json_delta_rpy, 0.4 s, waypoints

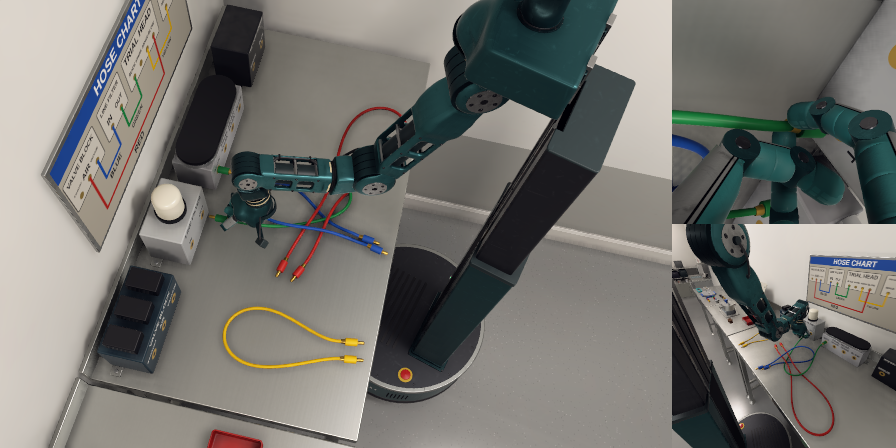R 471 253 50, 45 18 -87, 85 21 48, 19, tips 0 29 106, 10 6 149, -11 6 149. Base. Camera 5 755 1440, 16 -40 -90, -88 -47 5

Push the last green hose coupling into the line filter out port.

{"arm": {"position": {"x": 18.5, "y": 6.2, "z": 0.0}, "rotation": {"roll": 0.7, "pitch": 0.7, "yaw": 0.1}, "grip": 0.03, "thumb": {"thumb_x": 0.0, "thumb_y": -0.2, "thumb_z": 0.4}, "index": {"index_x": -16.2, "index_y": -9.5, "index_z": -11.3}, "middle": {"middle_x": 16.3, "middle_y": -9.6, "middle_z": -11.3}}, "base": {"forward": 0.1, "left": 0.0, "turn_left": 0.0}}
